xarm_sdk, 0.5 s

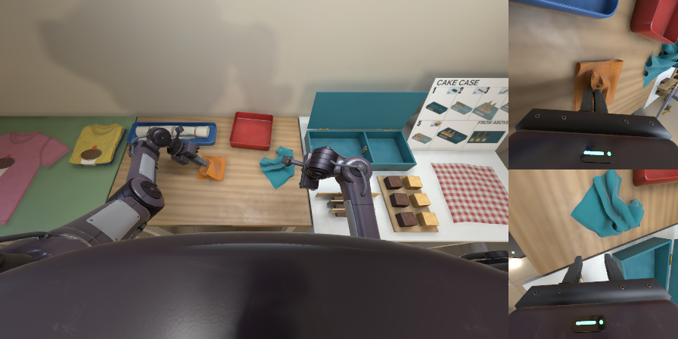R 430 -178 111, 27 0 -96, 94 -19 27, 42. L 529 215 28, -7 -58 -81, -5 -81 59, 3. Base. Head 0 62. Camera 120 1 756, 47 0 -88, 0 -100 0
right.set_servo_cartesian([430.1, -178.3, 111.2, 164.4, -2.9, 79.2])
right.set_gripper_position(322)
left.set_servo_cartesian([529.4, 214.8, 28.3, 144.0, 1.5, -4.6])
left.set_gripper_position(21)
base.move(0.0, 0.0, 0.0)
head.move(0.0, 62.0)

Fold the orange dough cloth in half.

right.set_servo_cartesian([429.9, -178.7, 111.1, 164.4, -2.9, 79.2])
left.set_servo_cartesian([529.2, 214.5, 28.5, 144.1, 1.6, -4.6])
left.set_gripper_position(184)
base.move(0.0, 0.2, 0.0)
head.move(0.0, 61.9)
